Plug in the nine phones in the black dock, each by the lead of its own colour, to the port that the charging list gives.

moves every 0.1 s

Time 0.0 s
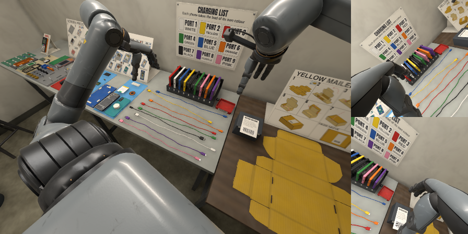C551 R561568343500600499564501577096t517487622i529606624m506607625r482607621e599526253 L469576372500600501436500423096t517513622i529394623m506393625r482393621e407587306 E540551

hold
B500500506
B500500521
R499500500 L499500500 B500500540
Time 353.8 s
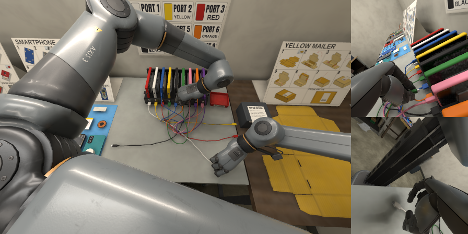C557 R543636282481597515426495433008t517530607i525564610m506544575r487540566e624542249 L511622350494599515600504508000t515462624i524446626m506449623r486457556e466532330 E518558

R500509499
R500505500
R500502500
hold
hold
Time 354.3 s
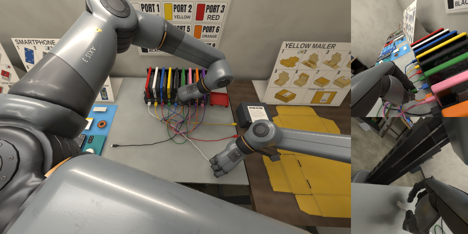C557 R543639281480597515426495433008t517530607i525564610m506544575r487540566e624544249 L511622350494599515600504508000t515462624i524446626m506449623r486457556e466532330 E518558

hold
L499501504503497499500
L498501509506495497500
L497501510508494497500
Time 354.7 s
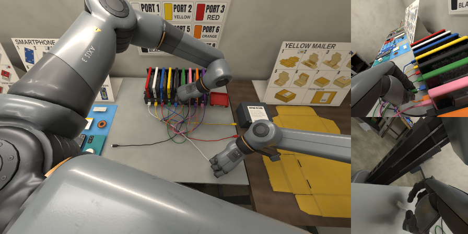C557 R543638281480597515426495433008t517530607i525564610m506544575r487540566e624543249 L510622353496598521599501514000t515462624i524446626m506449624r486457556e466532331 E518558

L497501508507494497500
L499501506504496498500
L500500506
L500500505
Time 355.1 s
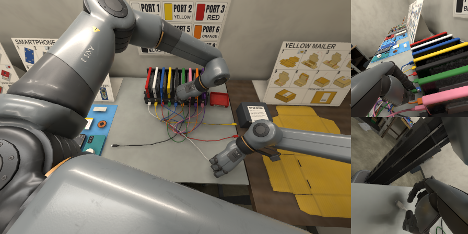C557 R543638282480597515426495433008t517530607i525564610m506544575r487540566e624543249 L510622356497597526598498518000t514462624i524446626m506449624r486457556e465532331 E518558

L500500504
L500499503
L500499503
L500500503
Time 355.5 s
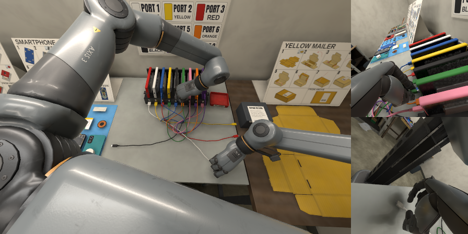C557 R543638282480597515426495433008t517530607i525564610m506544575r487540566e624543249 L510622357497597526598498518000t514462624i524446626m506449624r486457556e465533331 E518558

L500500504t506474489i499517493m500510495
L500500506t506471487i498519492m500511494
L500500507t507468485i498520491m500513493
L500500509t507467484i498521491
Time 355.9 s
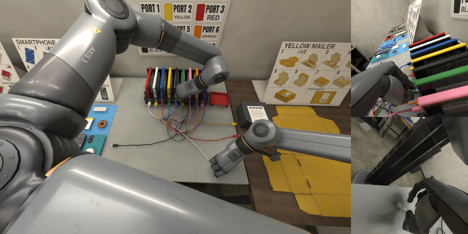C557 R543638282480597515426496433008t517530607i525564610m506544575r487540566e624544250 L510622358497597525598498518000t513461623i524447626m506449624r486457556e465533331 E518558

L500500510
L500500510m500514492
L500500510
L500501509
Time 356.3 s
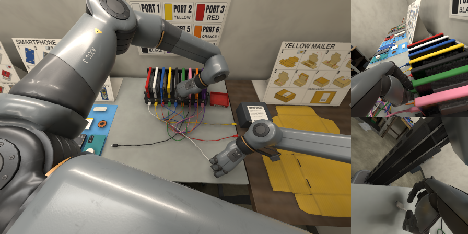C557 R543638282480597515426496433008t517530607i525564610m506544575r487540566e624544250 L510622360497597525598499518000t513461623i524447626m506448624r486457556e466533331 E518558

hold
hold
L500500504t508471486i499518492m500512493r500501501
L500500501500500500500t506484494i500506498m500503497r500502504
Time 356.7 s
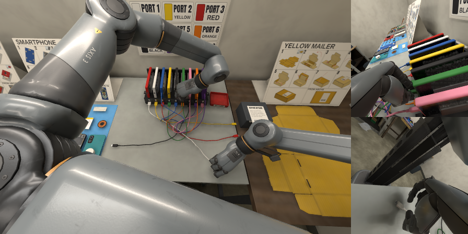C557 R543638282480597515426495433008t517530607i525564610m506544575r487540566e624543250 L510622359497597525598498518000t513461623i524446626m506448624r486457557e466533331 E518558

L500500501t504501499i500496499m500494500r500502506
L499500501t503507500i500497498m500491501r500503507
Lt503508500i501491499m500491501r500501507
Lt502507501i501493499m500491502
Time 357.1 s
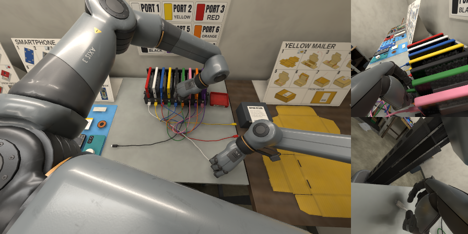C557 R543638282480597515426495433008t517530607i525564610m506544575r487540566e624543249 L510622359497597525598498518008t517466623i525441625m506442624r487460564e465533331 E518558

Lt500503500m500493501
Li500501500m500498500
R500500500500502500500 L500499499i500501500
R502500496500510500500 L501496498m500501500
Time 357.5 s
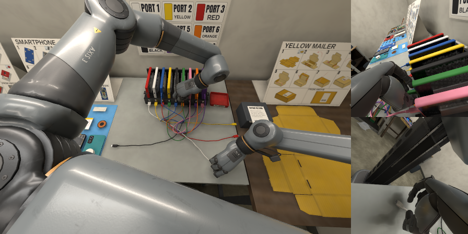C557 R544638281481597516424495435008t517530607i525564610m506544575r487540566e624543249 L510622359497597525598499518016t517469623i525437625m506436625r487460567e465533331 E518558

R504502492500518500500 L501491496m500501500
R505508491500518500500 L500483490
R505514492500513501500 L499477483500501499500
R503513495500507501500 L498477477500501494500e483478497
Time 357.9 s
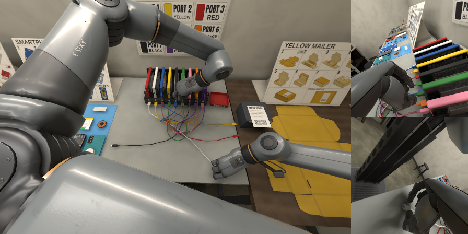C557 R546643278484597519411495454008t517530607i525564610m506544575r487540566e626544241 L510614354499597525598497517015t517469623i525437624m506437625r487460567e463528330 E518558

R501509499t500501500i499496499 L498479472500501489500
Rt500504500i499494499 L497483468500502483500
L497487467499503479500
Ri499495500 L497490465499504477500
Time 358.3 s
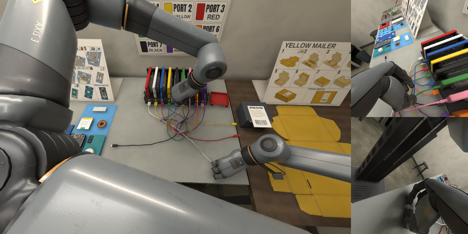C557 R546644278485597519411495455002t517533607i525558609m506544575r487540566e627545240 L510607340526593525595470513015t517469623i525437624m506437625r487460567e447520328 E518558

Rt500502500i499495500 L497493464500504476500
Rt500498500i500499500 L497496464500504476500
Rt501502498i500497498m500500498r500500499 L498497466499503476500
R500501500t502507497i500494496m500500497r500500497 L498499471499503477500
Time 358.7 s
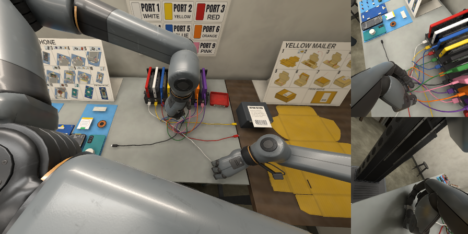C557 R546644278485597519411495455001t517533607i525556609m506544574r487540566e627545240 L510604325558578523578439509015t517469623i525437624m506437625r487460567e427519323 E518558

Rt502510496i500492495m500500497 L498501476499504479500
Rm500500497r500500497 L499501484499503484500
Rt501511496i499490495m500500497r500500497 L499500490499502490500
Rm500500497r500500497
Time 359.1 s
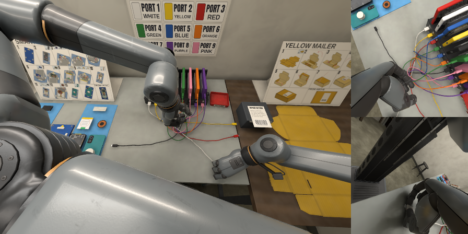C557 R546644278485597519411495455000t517534607i525556609m506544570r487540562e627545240 L510604318574564520564424506015t517469623i525437624m506437625r487460567e414522317 E518558

Rm500500497r500500497 L500500499500500499500
Ri499490494m500500497r500500497
hold
Rm500500497r500501498
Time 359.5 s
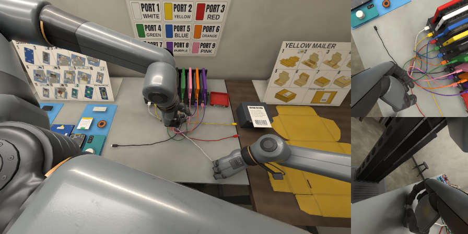C557 R546644278484597519411495455000t517534607i525556609m506544567r487540558e627545240 L510604318574564520564423506015t517469623i525437624m506437625r487460567e413522317 E518558

R500498500
R500496500
R500491501t501509496i499491494m500501498r500501499
R500486502 L500500500
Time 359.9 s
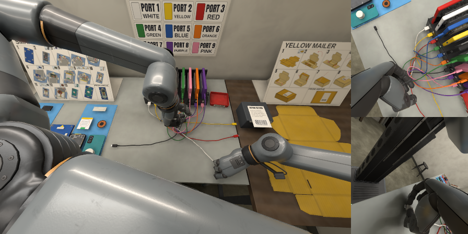C557 R546641278485597519411495455000t517534607i525556609m506545564r487541557e627544239 L510604318574564520564424506015t517469623i525437624m506437625r487460567e413522317 E518558

R499483503501497500500r500501499
R498483503503493501500i499491495r500501499
R499483504505487502500
R498483505507482503500
